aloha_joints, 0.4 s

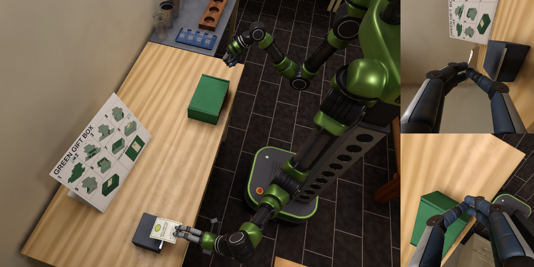R joints 3 6 127 22 -87 151, 540 -196 993, 21 0 -98, -82 -54 -17, 0, tips 0 -5 145, 12 3 146, -12 5 146. L joints 68 25 86 40 -91 -60, 492 711 1031, 99 1 -10, -10 0 -99, 0, tips 0 6 145, 12 -7 147, -12 -7 146. Torso joints 618. Base. Camera 376 920 2089, 14 -51 -85, -95 -31 3
[1.191, 0.435, 1.507, 0.704, -1.585, -1.043, 0.00, 0.000, 0.006, 0.145, 0.012, -0.007, 0.147, -0.012, -0.007, 0.146, 0.044, 0.111, 2.217, 0.390, -1.521, 2.628, 0.00, 0.000, -0.005, 0.145, 0.012, 0.003, 0.146, -0.012, 0.005, 0.146, 0.618, 0.000, 0.000, 0.000]

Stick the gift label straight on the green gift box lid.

[1.077, 0.199, 1.854, 0.653, -1.607, -0.896, 0.00, 0.000, -0.004, 0.140, 0.012, 0.001, 0.143, -0.012, 0.001, 0.143, 0.035, 0.174, 2.125, 0.488, -1.565, 2.538, 0.00, 0.000, -0.005, 0.144, 0.012, 0.002, 0.146, -0.012, 0.004, 0.145, 0.618, 0.000, 0.000, 0.000]
